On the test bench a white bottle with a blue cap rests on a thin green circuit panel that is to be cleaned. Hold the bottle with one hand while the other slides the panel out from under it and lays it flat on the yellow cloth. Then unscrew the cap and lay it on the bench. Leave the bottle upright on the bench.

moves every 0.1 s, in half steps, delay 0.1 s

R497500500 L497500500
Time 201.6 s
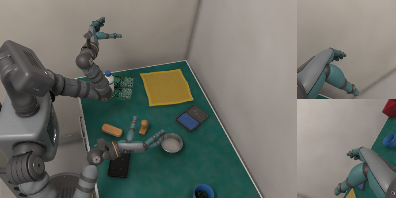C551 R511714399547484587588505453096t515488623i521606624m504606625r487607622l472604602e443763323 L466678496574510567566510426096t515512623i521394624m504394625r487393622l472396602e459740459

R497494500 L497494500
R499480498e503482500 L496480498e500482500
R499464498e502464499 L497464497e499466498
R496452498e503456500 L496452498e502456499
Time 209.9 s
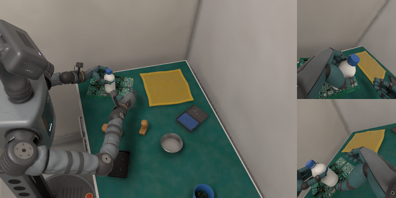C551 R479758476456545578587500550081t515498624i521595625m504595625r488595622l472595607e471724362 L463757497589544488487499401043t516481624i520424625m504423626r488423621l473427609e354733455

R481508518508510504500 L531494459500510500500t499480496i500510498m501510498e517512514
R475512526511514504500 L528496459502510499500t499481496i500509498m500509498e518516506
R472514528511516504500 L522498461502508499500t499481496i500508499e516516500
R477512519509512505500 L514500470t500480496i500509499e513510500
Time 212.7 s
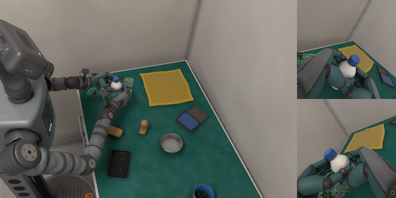C551 R472762484465535587593500537043t516516624i521574625m504575626r488577621l472571609e453741368 L473756484588544480478500403043t515482624i521425625m504423626r488423622l473427609e359738456

Lt500501500i500499500m500499500r500499500l500499500
R497498497 Lt500501500i500498500m500498500r500498500l500498500
Ri499485496m500490497 Lt500501500i500498500m500498500r500497500l500497500
Rr500495499 Lt500502500i500497500m500497500r500497500l500496500
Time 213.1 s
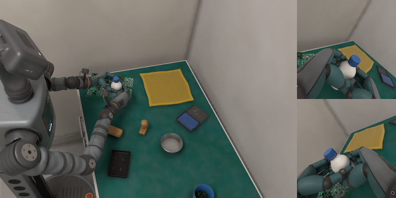C551 R472762484465535587593500537043t516517624i521574625m504575626r487577622l472571609e453741368 L473756484588544480478500403048t516485625i521423626m504421626r487422622l473426609e359738456

Lt500508500i500492500m500493500r500492500l500487500
Rt501529493r501495499 Lt499511500i500491500m500492500r500491500l500487500
Rt501530492i500484496 L499500498t499507500
Lr500497500
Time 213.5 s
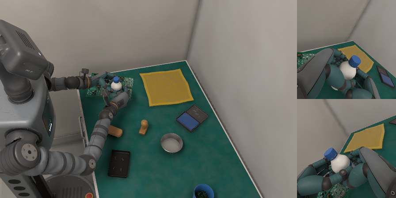C551 R472762484465535587593500537043t516517624i521574625m504575625r487576622l472571609e453741368 L473756484588543480478500403062t515492625i521416626m504415626r487414622l472413609e359738456

Lt500499500l500499500
Ll500499500
L496498498
L490496500500500497500
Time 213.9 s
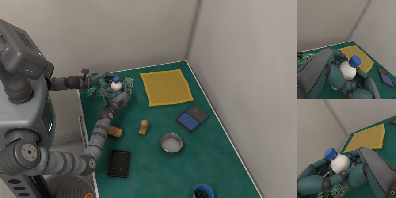C551 R472762484465535587593500537042t516517624i521574625m504575625r488576622l472571609e453741368 L473756484588544480478500403067t515494625i521413626m504412626r487412622l472410609e359738456

L480490501498500491500
L467486504497500484500
L461484506496500480500
L459484507496498480500
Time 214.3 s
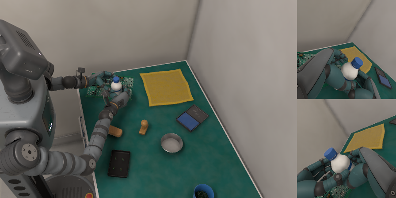C551 R472762484465535587593500537042t516517624i521574625m504575625r488576622l472571609e453741368 L468753485591536479478500403067t515494625i521413626m504412626r487412622l472410609e354734450

L465486505496498483500
L474490503497500487500
L486494501
L494496499
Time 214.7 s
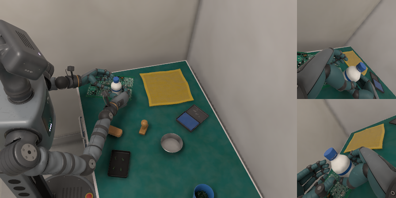C551 R472762484465535587593500537042t516517624i521574625m504575625r488576622l472571609e453741368 L461750486595525479478500402067t515494625i521413626m504412626r487412622l472410609e351731446

hold
hold
Li500499500
Lt516492501i501491499m500496500r500499500
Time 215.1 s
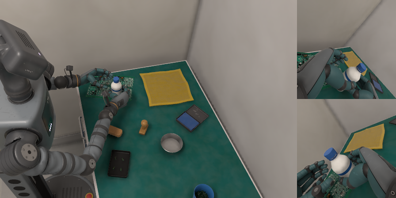C551 R472762484465535587593500537042t516517624i521574625m504575625r488576622l472571609e453741368 L461750486595525479478500402067t515494625i521413626m504412626r487412622l472410609e351731446

Lt544468494i502471492m500485500r500490500l499497499
Lt555443477i504461485m500462495r498471495l496491496
Lt537427459i504462479m500445481r496454483l492479488
Lt500431455i504471479m500453477r496461481l490474482
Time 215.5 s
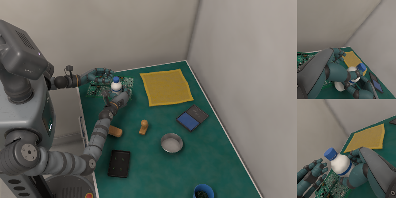C551 R472762484465535587593500537042t516517624i521574625m504575625r488576622l472571609e453741368 L461750486595525479478500402058t568454613i524379616m504385625r486391620l470405607e351731446

Lt485456469i502484486l491474479
Lt484478485i501496496m500494495r499489490l495487488
Lt494494495i499509506m500505504r500495495l498496495
Lt500501502i498530514m501522513r501507505
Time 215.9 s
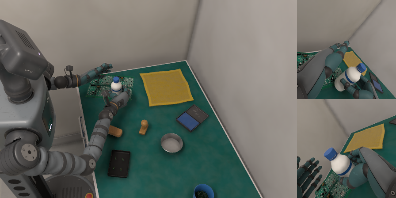C551 R472762484465535587593500537042t516517624i521574625m504575625r488576622l472571609e453741368 L461750486595525479478500402030t560399575i526359599m504348604r483360602l461380589e351731446

Rt500530493i499484497m500489497 Lt502504504i497548509m501546513r502533515l502515508
Lt503505505i498545499m501554502r503550509l505535508
Lt505504503i499530492m500543493r503549498l507544500
Lt504503501r502530494l504531494
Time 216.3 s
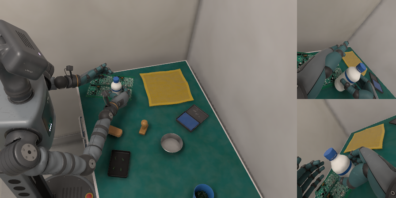C551 R472762484465535587593500537042t515517624i521573625m504575625r488576622l472571609e453741368 L461750486595525479478500402000t561401578i523412609m505403616r486400613l465408600e351731446

Lt503502501m500507497
Lt499501501r500505498l500504497
L496500498t496498500l501503497
Rt500528493i500486497m501490497r500496499 L494506499506502501500t500501500
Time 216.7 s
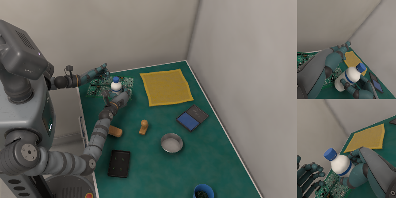C551 R472762484465535587593500537043t515517624i521573625m504575625r488576622l472571609e453741368 L461750486595525479478500402000t563403580i523419605m505416611r487421607l468430593e350731446

Rt500527494 L493514504513504503500l500501499
L488524507524508507500
L482532510532510510500
L479538509536512512500
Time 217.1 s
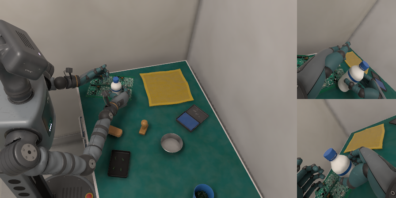C551 R472762484465535587593500537043t515516624i521573626m504575625r487577621l472571609e453741368 L460754488593529478475509404000t564404580i523419605m505416611r487422606l468431591e350731446

L478540511539512512500
L476538509541512513500
L477536506543512514500
L477534503541512515500
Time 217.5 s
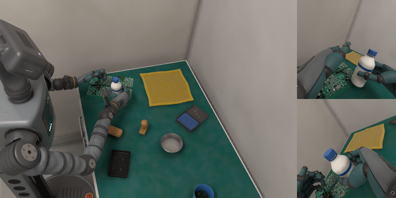C551 R472762484465535587593500537043t514516624i521573625m504575625r487577621l472571609e453741368 L454764491587546482463537415000t564404580i523419605m505416611r487422606l468431591e351732445

L477534503540512514500e510512487
Rt501528493 L477532503540510514500
L477532501541510513500
L479530499541510513500
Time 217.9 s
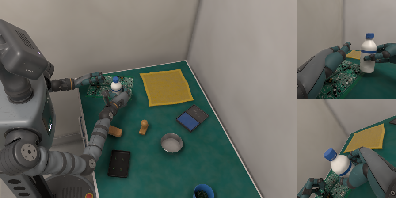C551 R472762484465535587593500537043t514516624i521573626m504575625r487577621l472571609e453741368 L449772492580559491451556433000t564404580i523419605m505416611r487422606l468431591e353735441

Rt502529493i499485497 L480528501543508514500
L482528500543508514500
L480528498541508513500
L483524498539506512500
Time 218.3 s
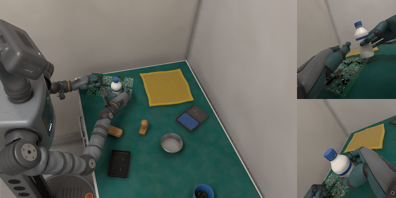C551 R472762484465535587593500537043t515517624i521574626m504575625r487577621l472571609e453741368 L445779493574567505442568455000t564404580i523419605m505416611r487422606l468431591e355737438

L486522499534504511500
L490518500526502507500e506506495
L493512498518502506500
hold
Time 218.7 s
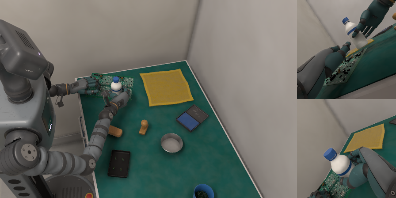C551 R472762484465535587593500537043t515517624i521574626m504575625r487577621l472571609e453741368 L442784494569569520436572475000t564404580i523419605m505416611r487422606l468431591e358739434

hold
hold
L499502498
L499508498
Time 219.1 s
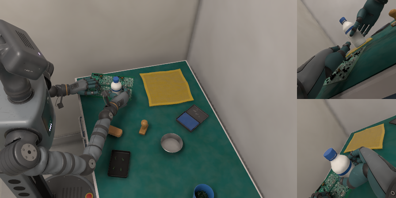C551 R472762484465535587593500537043t515517624i521574626m504575625r487577621l472571609e453741368 L442785494568570522434572478000t564404580i523419605m505416611r487422606l468431591e357739434

L499514498
L499518498
L496518498e503504510
L493514498e499500511
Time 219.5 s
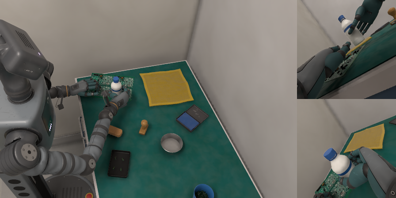C551 R472762484465535587593500537043t515517624i521574626m504575625r487577621l472571609e453741368 L442788494568569522434572478000t564404580i523419605m505416611r487422606l468431591e359740435

L486508496e495498504
L480502491e492494496
L471500487e486486496
L466500487e482482500
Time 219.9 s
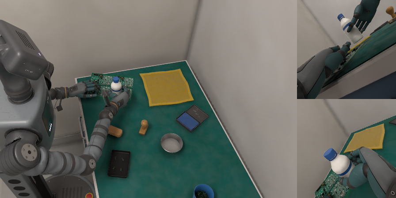C551 R472762484465535587593500537043t515517624i521574626m504575625r487577621l472571609e453741368 L439790493568569522434572478000t564404580i523419605m505414612r487422606l468431591e358740435

L463502486m500503499e480480501
L460502486m500505499e480478501
L460500486e483480496
L460502486m500506498e485482497
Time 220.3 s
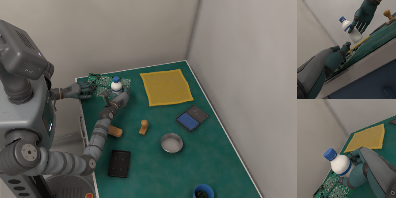C551 R472762484465535587593500537043t515517624i521574626m504575625r487577621l472571609e453741368 L432790491569569522434572478000t564404580i523419605m505412612r487422606l468431591e354735435

L460502486m500507498e483480501
L460502486e486482499
L460500486e486482499
L462500485e484480503
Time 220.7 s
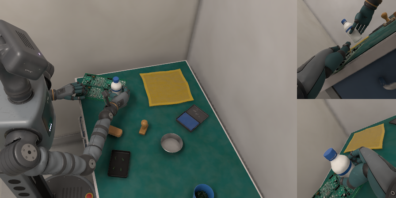C551 R472762484465535587593500537043t515517624i521574626m504575625r487577621l472571609e453741368 L423790488568569522434572478000t564404580i523419605m505416611r487421606l468431591e349729434

L466500487
L467500488m499504499
L474500490
L484500493
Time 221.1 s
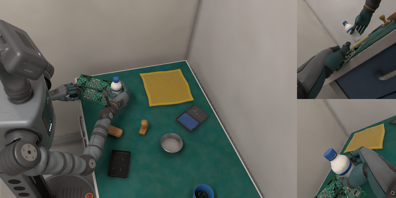C551 R472762484465535587593500537043t515517624i521574626m504575625r487577621l472571609e453741368 L416790485568570522434572478000t564404580i523419605m505416611r487421606l468431591e347727433

L492500496
hold
hold
L499498498m501503500
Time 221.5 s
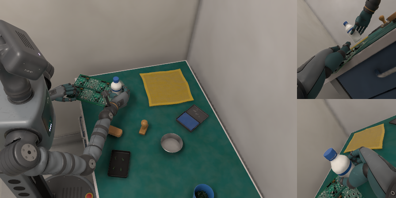C551 R472762484465535587593500537043t515517624i521574626m504575625r487577621l472571609e453741368 L415790485568569522434572478000t564404580i523419605m504417611r487421606l468431591e347726433

L499494498
L499486498502500499500m501502500
L497478500502502496500e492488506
L486476501502502490500m500499500e490486516
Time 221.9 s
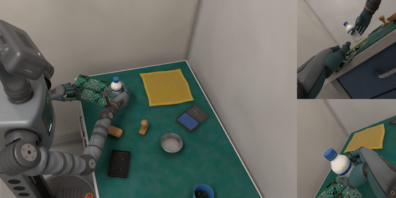C551 R472762484465535587593500537043t515517624i521574626m504575625r487577621l472571609e453741368 L414788485569569523434572478000t564404580i523419605m505419611r487421606l468431591e346725433

L473478504504502486500m500498500e494492518
L456484510506504482500m500497500e501504517
L448492512508504481500
L446500513506504482500
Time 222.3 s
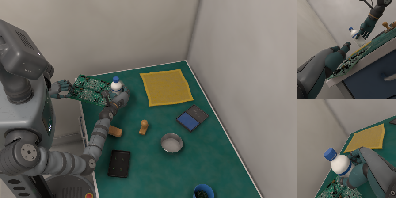C551 R472762484465535587593500537043t515517624i521574626m504575625r487577621l472571609e453741368 L409784487575562523441578482000t564404580i523419605m505417611r487421606l468431591e345724436

L449504511504504483500
L462504508503504487500
L475502505502502493500
L487500500502500496500
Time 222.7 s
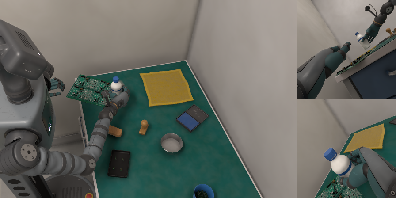C551 R472762484465535587593500537043t515517624i521574626m504575625r487577621l472571609e453741368 L399784489583551523451586486000t564404580i523419605m505416611r487421606l468431591e348729441

hold
hold
hold
Lt503502501i500500502
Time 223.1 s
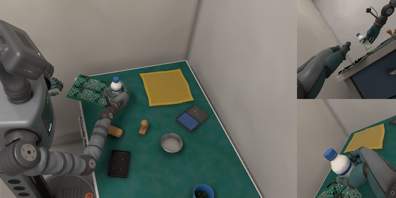C551 R472762484465535587593500537043t515517624i521574626m504575625r487577621l472571609e453741368 L397784490584550523452587487000t564404580i523419605m505416611r487421606l468431591e349730442

Lt512520513i499495511m500497503r500499502
Lt507551532i498485518m499491509r500493508l501495507
Lt480579542i498478515m499485512r501482513l503483514
Lt443586531i499485508m499486510r501479512l503470511
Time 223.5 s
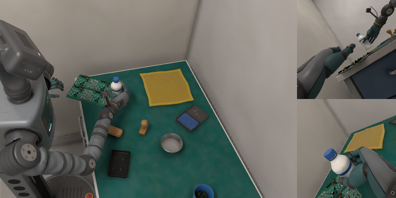C551 R472762484465535587593500537043t515517624i521574626m504575625r487577621l472571609e453741368 L397784490584550523452587487013t575436602i522407621m505409617r487416612l469428596e349730442

Lt449556515r501483507l503474504
Rt502528493i500485496m500489496r500497500 Lt469533499i500498500m500493502
Lt487513497r500496501
Lt493507498r500497500l501497498
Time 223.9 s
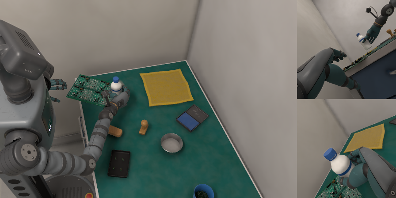C551 R472762484465535587593500537043t515517624i521573625m504575625r487577622l472571609e453741368 L397784490584550523452587487096t522508624i521395625m504396625r488396622l471399604e349730442

Ll501498499
Rt502531492i500484496r501495499 Ll500497499
Rt502532492i500483496 L502498499t499490501i500505501m500506500r500506500l500503502
L506498501502500499500t499488501i500511501m500512500r500512500l500508504
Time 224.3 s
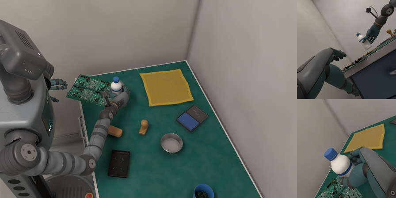C551 R472762484465535587593500537042t515517624i521573625m504575625r488576622l472571609e453741368 L397784490584550523452587487096t516512623i521395624m504394625r488393622l472395602e349730442

L513500503502500496500t500488501i500512501m500512500r500512500l500509505
L521500506501502494500t500489500i500511500m500512500r500512500l500509504
L526500507502502493500t500487500i500511500m500512500r500512500l500511502
Rt502531492i499484496r500496500 L529500507502500493500t500488500i500511500m500512500r500512500l500511502
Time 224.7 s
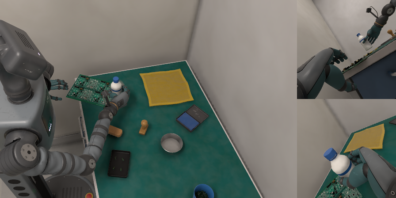C551 R472762484465535587593500537042t515517624i521573625m504575625r488576622l472571609e453741368 L400784491585548523454588487076t515498624i521408626m504407625r488407622l472406608e350731443

L530500509502500493500t500488500i500511500m500512500r500512500l500511500
L530500509504500492500t500489500i500511500m500512500r500512500l500511500
L529502507502500490500t500491500i500512500m500512500r500512500l500511500
L526500507501500492500t500491500i500512500m500511500r500511500l500506500
